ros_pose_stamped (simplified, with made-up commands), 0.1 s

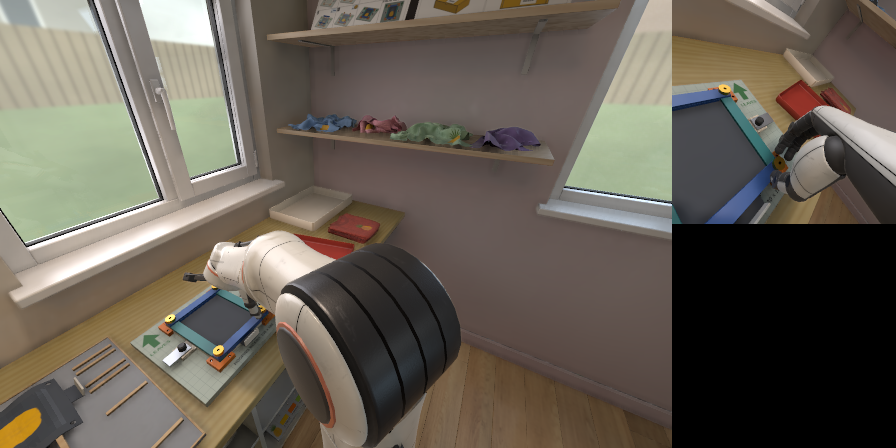R 560 -116 867, 0 1 -100, 66 -75 0, 29, tips 21 41 176, 34 92 178, 8 92 177, -14 57 94, -30 55 84. Base. Camera 7 94 1452, 64 -59 -49, -68 -73 0
pose: {position: {x: 0.5599, y: -0.1163, z: 0.8671}, orientation: {x: -0.936, y: -0.353, z: -0.002, w: 0.003}}
gripper: {position: 0.0294}
thumb: {thumb_x: 0.0213, thumb_y: 0.0413, thumb_z: 0.1762}
index: {index_x: 0.0337, index_y: 0.0921, index_z: 0.1778}
middle: {middle_x: 0.0084, middle_y: 0.0918, middle_z: 0.1773}
ring: {ring_x: -0.0141, ring_y: 0.0571, ring_z: 0.0936}
little: {little_x: -0.0304, little_y: 0.0554, little_z: 0.0845}
base: {forward: 0.0000, left: 0.0000, turn_left: 0.000}

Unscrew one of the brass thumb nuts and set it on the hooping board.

pose: {position: {x: 0.5606, y: -0.1164, z: 0.8667}, orientation: {x: -0.983, y: -0.185, z: 0.001, w: 0.001}}
gripper: {position: 0.0292}
thumb: {thumb_x: 0.0212, thumb_y: 0.0416, thumb_z: 0.1762}
index: {index_x: 0.0337, index_y: 0.0915, index_z: 0.1778}
middle: {middle_x: 0.0084, middle_y: 0.0915, middle_z: 0.1772}
ring: {ring_x: -0.0140, ring_y: 0.0575, ring_z: 0.0935}
little: {little_x: -0.0301, little_y: 0.0556, little_z: 0.0841}
base: {forward: -0.0001, left: 0.0001, turn_left: 0.000}
